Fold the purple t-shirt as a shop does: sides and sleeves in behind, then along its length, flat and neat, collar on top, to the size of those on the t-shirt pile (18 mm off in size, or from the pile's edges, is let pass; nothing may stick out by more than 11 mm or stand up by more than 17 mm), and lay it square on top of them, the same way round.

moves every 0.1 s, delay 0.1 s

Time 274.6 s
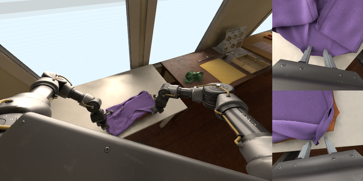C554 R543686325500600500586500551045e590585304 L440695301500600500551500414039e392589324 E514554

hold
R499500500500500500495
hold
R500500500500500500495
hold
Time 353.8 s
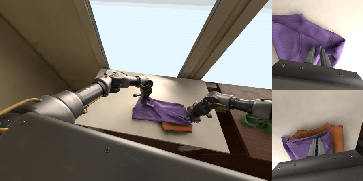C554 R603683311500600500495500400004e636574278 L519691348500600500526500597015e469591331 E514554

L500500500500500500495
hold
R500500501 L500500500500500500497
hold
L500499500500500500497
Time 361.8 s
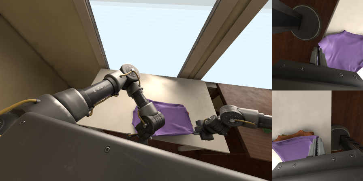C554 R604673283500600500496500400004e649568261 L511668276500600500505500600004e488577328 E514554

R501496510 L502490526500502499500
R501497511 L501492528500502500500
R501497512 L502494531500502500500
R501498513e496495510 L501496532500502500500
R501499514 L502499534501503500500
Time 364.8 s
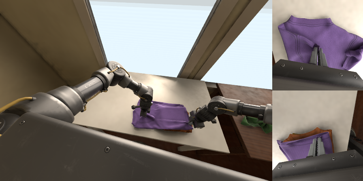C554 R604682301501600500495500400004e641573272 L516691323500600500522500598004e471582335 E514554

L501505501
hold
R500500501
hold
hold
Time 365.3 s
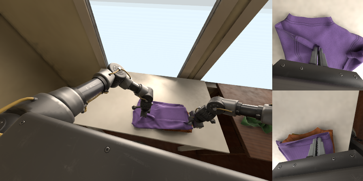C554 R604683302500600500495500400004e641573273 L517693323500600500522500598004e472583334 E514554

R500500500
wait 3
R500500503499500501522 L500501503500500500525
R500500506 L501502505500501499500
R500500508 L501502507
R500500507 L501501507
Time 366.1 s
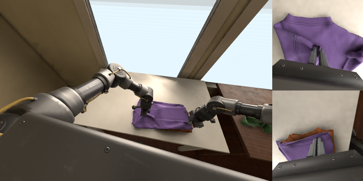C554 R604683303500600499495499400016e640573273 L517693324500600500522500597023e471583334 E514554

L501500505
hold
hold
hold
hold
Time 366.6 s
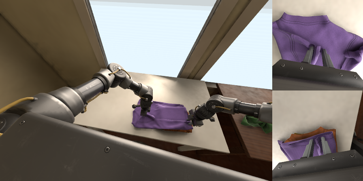C554 R604683304500600499495499400026e639573274 L517693326500600500523500597029e471583334 E514554

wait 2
R500492500501500500500 L500491500500499500500
R499484500 L501483500
R498478500 L503477500
R496479499 L504479498500500501500
R497486500 L503486498
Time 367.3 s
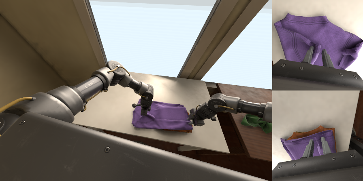C554 R604677304500600500495500400026e641569273 L518687326500600500522500598029e471579336 E514554

L502493499
R500499500
hold
hold
hold
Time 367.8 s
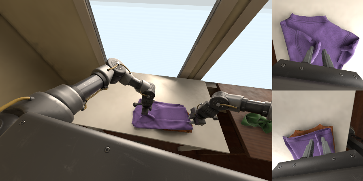C554 R603675304500600500495500400026e642568273 L519685326500600500522500598029e472578336 E514554

R499500500500500500495 L501500499500504500504
L501500499500508500500
R499500499500500500495 L502499499500512500500
R499500499500500500495 L502499498500513500500
R499500498 L503498498500515499500
R499500499500500499495 L502499498500516499500e500501500
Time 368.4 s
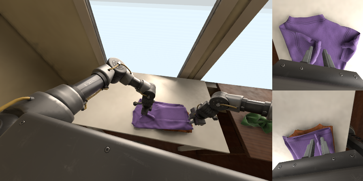C554 R603675304499600500495500400021e641568273 L519684325500600500536500593033e473577336 E514554

R499500499 L502499499500518500500
R498501499 L502500498500519500500
R499501499500500500495 L503499499500520500500
R499501499 L502499498500520500500e500499500
R499500499500500500497 L502499498500521500500e499504499
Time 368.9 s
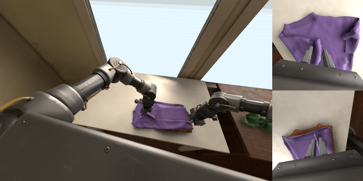C554 R603675304500600500495500400011e641569273 L521684324500600500563500578033e474576336 E514554

R499500499 L502500497500522500500
R499501499 L502500498500522500500
L502500498500522500500e503500499
R500501499 L502500498500522500500
R500501499 L502500498500522500500e499500500
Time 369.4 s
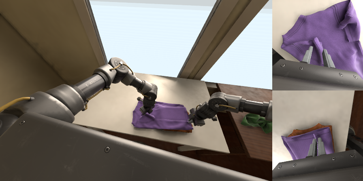C554 R602675303500600500495500400005e641569273 L522684323500600500586500551033e475576335 E514554

R499501499500500500504 L501500499500523500500
R499502499500500500504 L501501498500522500500e498505499
R499502500500500500504 L501502498500521500500
R500502500 L501503498500520500500
R500502500 L501502499500520500500
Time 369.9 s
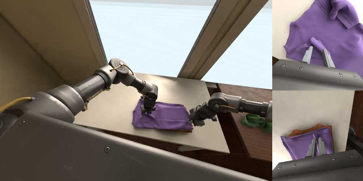C554 R602676303500600500495500400008e641570273 L522684322500600500598500518033e476577335 E514554

R500502499 L501503499500520499500e501503499
R500502499 L501503499500519499500e497506499
R500501499500500500503 L500503499500517500500
R500501500500500500503 L500503499500515500500
R500502500500500500503 L501503498500514500500e500504499
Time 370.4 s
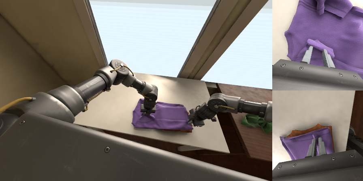C554 R602677303500600500495500400009e641570273 L523686322500600500599500487033e476578334 E514554

R500502500500500500497e499499502 L501502499500513500500e496508499
R500501500 L500502499500511500500
R500500500500500500497 L499501500500507500500
R500500499500500500497
hold
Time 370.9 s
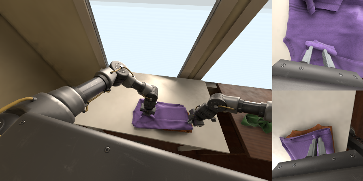C554 R602678303500600500495500400005e641570274 L523687322500600500595500470033e476580334 E514554

hold
hold
hold
hold
R499504502500500500504 L501505503
R500509503500500500504 L502510506500501500500
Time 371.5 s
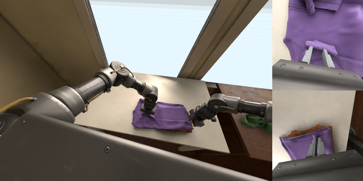C554 R602678303500600500495500400005e641570274 L523687322500600500595500470033e476580333 E514554

R500512504500500500504 L502513508
R500511505 L502512509
R499508506500500500497 L503510509
R500506507 L503509509e501511495
R500504508 L503506509e499510496
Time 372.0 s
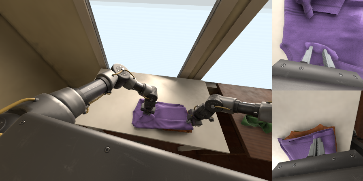C554 R602682305500600500495500400002e638573275 L524692325500600500595500469033e477584331 E514554

R501502508 L502504508e498508497
L502501507e500503499
R500500503
hold
hold
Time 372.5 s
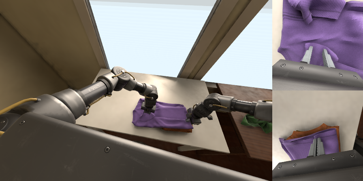C554 R602683307500600500495500400002e637573277 L525693328500600500595500469033e477586331 E514554

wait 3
L499501497501499500500
L499502495
L498502494
L498501494
L498501495
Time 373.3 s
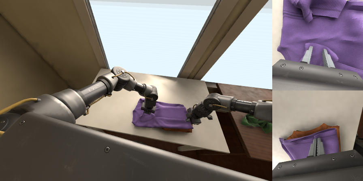C554 R602683308500600500495500400002e637573277 L525693327500600501595500470033e476586331 E514554

hold
hold
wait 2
R500496500500499500530 L499498499
R501492499 L499494499499500500500
R501487499 L499489499
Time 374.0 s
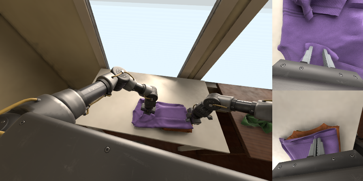C554 R602682307500600500495500400013e638573276 L524693326500600501595500470033e476586331 E514554

R500486500 L499487500
R499485504 L498485502499499500500
R499485510 L498483505499497500500
R499484522 L497481511500494500500
R499484534e488487519 L496480517500493500500
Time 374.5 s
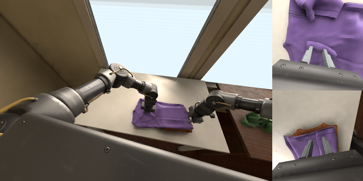C554 R602676309500600500496500400032e638569278 L524686327500600499596500472033e473581334 E514554

R499485543 L495482523500493500500
R498489546 L495486524499493500500
R498494544 L496492524500493500500
R499500539 L497496523500493500500
R500505534 L498500521500494500500
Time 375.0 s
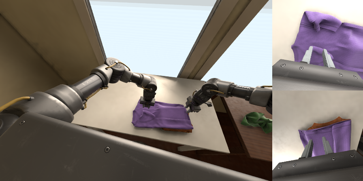C554 R602671329500600500496500400032e629566289 L522680337500600499599500483033e470577337 E514554

R500509531 L498502520500494500500
R500513529 L498504520500495500500
R500515526 L498506518500495500500
R500516523 L498507517500496500500
R500514519 L498507514501496500500
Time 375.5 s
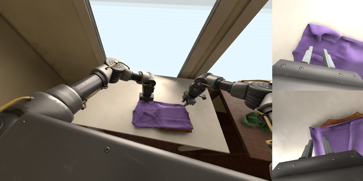C554 R602676343500600500496500400032e617571297 L521681347500600499600500492033e471578336 E514554

R500509511 L499504509
R500503505
L500500500500500500500
hold
hold
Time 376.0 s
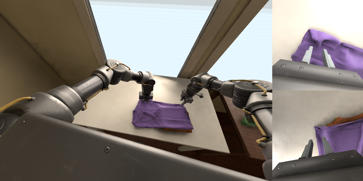C554 R602679347500600500496500400032e613573298 L520683350500600500600500495033e471579336 E514554

R500506501500500500503 L501504501
R500512503 L501508502
R501519503 L501512502
R501521503500501500495 L501514502
R501523502 L501517501501500501500
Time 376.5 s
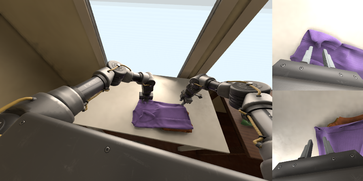C554 R602684348500600500496500400035e609578299 L521686350500600499600500495033e473582334 E514554

R500524500 L500517501
R500522500 L500515500
R500518500 L500512500
R499511500 L500508500
hold
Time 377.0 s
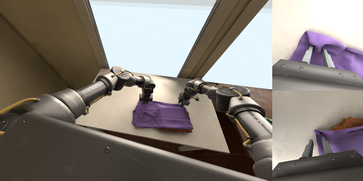C554 R602694348500600499495499400030e602586300 L521693351499600500600501495033e477586330 E514554

hold
hold
hold
R500500498501500501495 L500499500499500499495
R500500495
R501500494501500500495 L499499500500500499495
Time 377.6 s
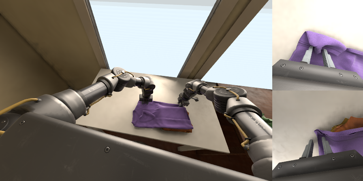C554 R602694348499600500495500400025e604586299 L521693351500600500600500495033e476587330 E514554

R500500494500500500495 L500500499500500500495
R500500496
R500500496500500500495 L500500500500500500495
hold
R500500499500500500495 L500500500500500500495
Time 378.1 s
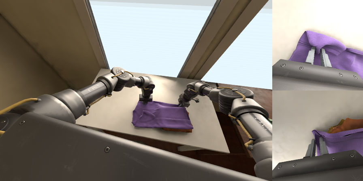C554 R602694345500600501495501400014e607585297 L521693350500600500600500495020e476586331 E514554

hold
R500500500500500500497 L500500499500500500495
hold
R500500500500500500497 L500500500500500500497
L500500500
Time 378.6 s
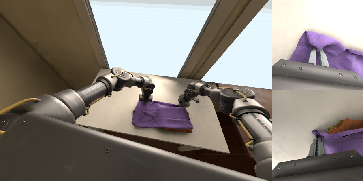C554 R602694345500600501495501400002e607585297 L521693350500600500600500495005e476587331 E514554

L500500500500500500497
R500501500500500500504
hold
hold
R500497501 L499495502
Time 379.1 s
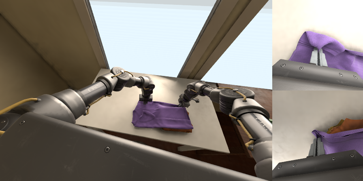C554 R602694345500600501495501400002e607585298 L521693350500600500600500495004e476587331 E514554

R500493503 L499489505500500500504
R500488504 L499483507
R500485505499500500500 L498480507
R500483504e503485505 L498477506
R500482502 L497475505
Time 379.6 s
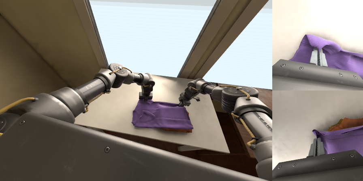C554 R602689347500600500495500400002e608581299 L520686353501600500600499495004e473581334 E514554

R500481500 L496474504
R501480499 L496473503500500501500
R501479498 L496473502
R500480497 L497474500e492479508
R501481495 L496476496e491480508
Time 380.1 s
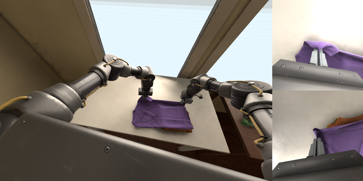C554 R602680347500600500495500400002e613573298 L519673354500600500600500495004e469572339 E514554

R500483492 L496477493
R500485491 L496480491
R500488490 L497484491
R500492494 L497490494
hold
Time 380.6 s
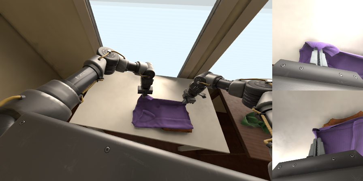C554 R602673343500600500495500400002e619569296 L517665351500600500600500495004e465566342 E514554

hold
R500501500500500499500
hold
R500500499
hold
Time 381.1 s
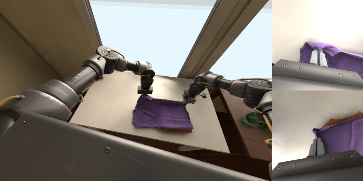C554 R602673343500600500495500400002e619569296 L517664351500600500600500495004e465566342 E514554

L500500500
hold
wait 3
R500498497501500500500 L500497495
R500495494503500500500 L499494490
R500493491504500500500 L498492484
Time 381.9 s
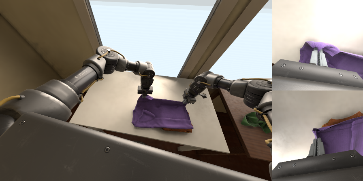C554 R602673342500600501495501400002e621568294 L517664350500600500600500495004e464566342 E514554

R500493489505500500500 L498492481
R500494488506500500500 L498494478
R500495487507500500500 L498496477
R500498487507500500500 L498499474
R500500486508500500500 L498501472
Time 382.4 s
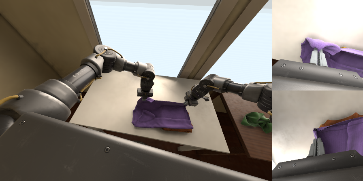C554 R603670337501600510495510401002e630566287 L516661341500600500600500495004e462565342 E514554

R500502485509500500500 L498505469
R500502484511500500500 L498508468
R499503485511500499500 L499511467
R499504486511500499500 L499513469
R499506488510500500500 L499517471
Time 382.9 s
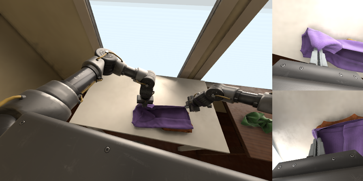C554 R602671331501597525495525403002e639569277 L516664326500600500600500495004e464570341 E514554

R500508489510500500500 L499520474
R499509491510500500500e510508482 L499523475
R500509491510500499500e508509483 L500524477500500499500e506518492
R499509493509500500500 L500524481
R499509493508500500500 L500524484
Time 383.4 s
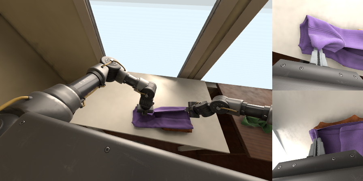C554 R602675326502592540495540409002e643573268 L515675314500600500600500495004e466579337 E514554

R499509495508500500500 L501523488
R500509495508500499500 L501523489
R499508496507500499500 L501520492
R499507497506500500500 L500518494
R499504499504500500500 L500511497
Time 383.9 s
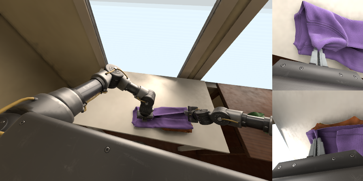C554 R602679323503586551496551414002e645579262 L516685309500600500600500495004e468587334 E514554

R500502499 L500505499
hold
hold
hold
R499501498501500500500 L501503500
R499502496502500500500 L503506500500500501500
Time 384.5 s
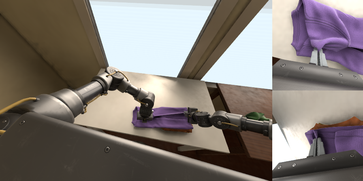C554 R602680323503585553496553415002e645580261 L516687309501600500600499495004e468588333 E514554

R498504494503500500500 L505509500
R499504494503500499500 L506509500
R499503496503500499500 L504508500
R499502497503500500500 L503506500
hold
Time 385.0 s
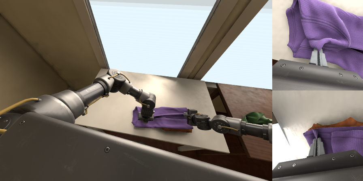C554 R601682321503583556496556417002e645582258 L518691309499600500600501495004e471591331 E514554

R499500499
hold
L500500500
hold
R500499501500500500515 L500500500500500500528
R499498501500500500512 L500500500
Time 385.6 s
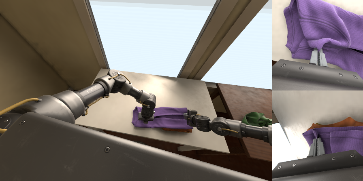C554 R601682321503582557496557418002e645582257 L518692309500600500600500495004e471591331 E514554

R499497502
R499497501 L500499500
hold
hold
hold
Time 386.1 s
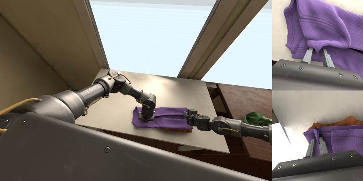C554 R601681321503582557496557418014e646582258 L518692309500600500600500495032e471591331 E514554

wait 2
R500497496499500499500 L499498497
R500493493498500499500 L499495494
R500490491497500500500 L499492492500500499500
R500489493495500501500 L500489493
R499488496490499501500 L500486495
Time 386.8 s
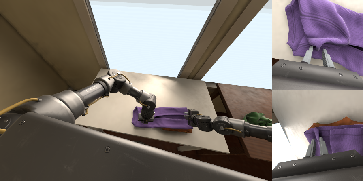C554 R601678318503584554496554416014e647579257 L518689306501600500600499495032e471590331 E514554

R500486502485499501500 L502483498
R502485506481500501500 L503479501
R504486508479501500500 L503478504
R505491509479501500500e482479540 L503481506
R504495510479500500500e479483540 L503487508
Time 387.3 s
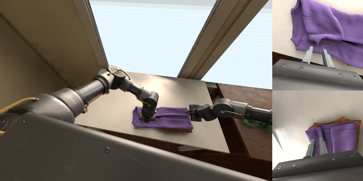C554 R602672320501596530496530405014e643569270 L519680307501600500600499495032e471584334 E514554

R504499512481500501500e477488537 L504492510
R503499514482500501500e476492534 L505495513
R503500514485501500500 L505497514
R502499513487500500500 L505498512
R501499508 L503499507
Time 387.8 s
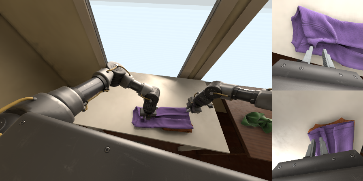C554 R603671326500600503495503400014e633565285 L521677312500600500600500495032e472581335 E514554

R500499503497500500500
L500500500
hold
hold
R499500501500504500540 L499500502500500500528
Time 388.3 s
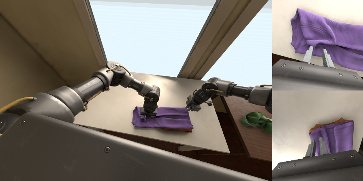C554 R603671327500600500495500400014e631565287 L522677313500600500600500495032e472581335 E514554

R499500502500508500540 L499500505
R498500502500511500540 L499499507499499500500
R498500501500513500540 L499499507
R498500501500514500500 L499500507
R498500502500516500500 L498500508
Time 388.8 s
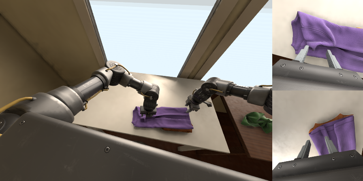C554 R603671328500600500478500402060e631567286 L521677316500600499600500496060e470581336 E514554

R497500502500517500500 L498500509499500500500
R497500502500518500500 L498500509
R496500502500518500500 L499500509e499494502
R497501502500519500500 L499500509e499494502
R496501502500520500500 L499499510499500500500
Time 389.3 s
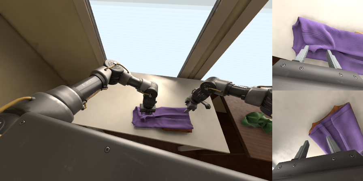C554 R601672329500600500451500413060e630569286 L521677320500600498600499496060e469579336 E514554

R497501502500520500500 L498500510
R497500503500521500500 L498500511
R497501503500521500500 L498500510
R497501502500521500500 L498500510499500500500
R497501501500521500500 L498500509
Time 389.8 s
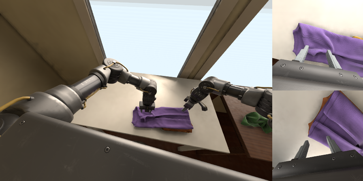C554 R600672330500600500425500434060e629572287 L520677325500600497600500496060e468578337 E514554

R497501501500521500500 L499501509499500500500
R497501502500521500500e498503501 L499502509
R497502501500521500500 L499503509499500500500
R498502502500520500500 L499504509
R497503501500519500500 L499504508499500500500
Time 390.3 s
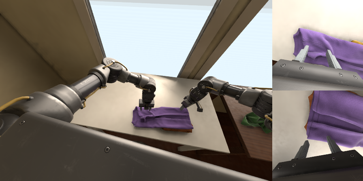C554 R599673331500600500407500463060e628574287 L520678329500600495600500496060e467578338 E514554

R498502501500518500500 L499505507
R497502501500517500500 L499505506499500500500
R498502501500516500500 L499505506
R498503501500515500500 L500505506499500500500
R499502501500514500500 L500505506
